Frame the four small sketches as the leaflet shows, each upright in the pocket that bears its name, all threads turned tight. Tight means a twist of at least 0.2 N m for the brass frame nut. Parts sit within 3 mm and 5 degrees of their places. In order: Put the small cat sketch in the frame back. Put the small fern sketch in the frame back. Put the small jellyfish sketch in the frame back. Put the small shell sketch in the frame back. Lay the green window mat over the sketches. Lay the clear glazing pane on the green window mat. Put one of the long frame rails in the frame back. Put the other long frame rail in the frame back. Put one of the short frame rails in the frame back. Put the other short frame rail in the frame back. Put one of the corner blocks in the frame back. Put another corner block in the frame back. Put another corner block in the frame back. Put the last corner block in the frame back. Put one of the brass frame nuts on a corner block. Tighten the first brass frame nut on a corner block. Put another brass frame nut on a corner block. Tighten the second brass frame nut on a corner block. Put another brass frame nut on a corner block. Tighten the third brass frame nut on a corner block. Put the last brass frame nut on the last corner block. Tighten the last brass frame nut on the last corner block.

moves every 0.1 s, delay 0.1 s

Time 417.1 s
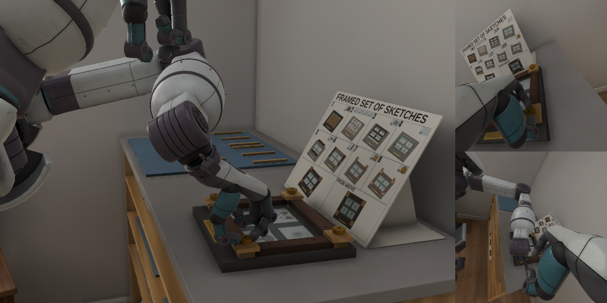C514 R476512419500600500537500593016t524532633i526584635m508555593e433545334 L507597462501600500417500445008t524463632i526423634m509446589e472523559

Lt501493498i501508498m500500496
Lm500500496
L500500500500506500500m500500496
L500501500500519501500m500500496e500509520
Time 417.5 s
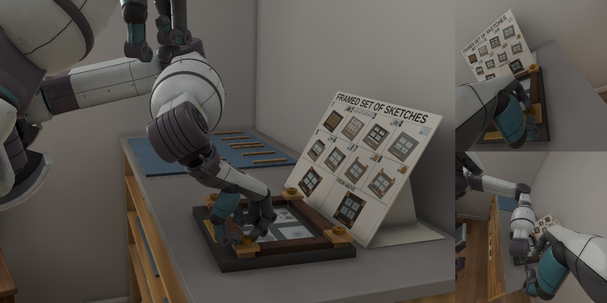C514 R476512419500600500537500593016t524532633i526584635m509555593e433545334 L507597462501600500415501447008t524463632i526423635m509446584e472522559

L500501500500532501500e499520535
L501501500499544500500m500499497
L501501500499550500500e490511554
L501501499499552500500
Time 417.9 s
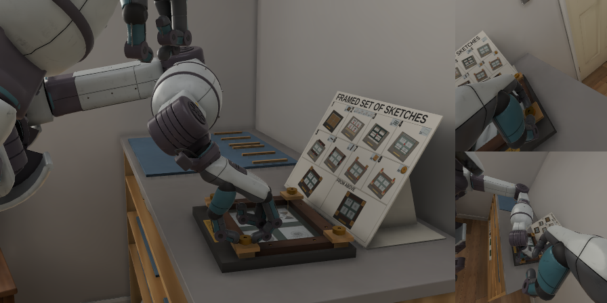C514 R476512420500600500537500593016t524532633i526584635m509555593e432545334 L507597462501600500400501504008t524463632i526423635m509445580e470528577

L500501499499549500500m500499498e488515546
L500501499498544501500
L500501499498540501500e491511528
L500501499498538501500
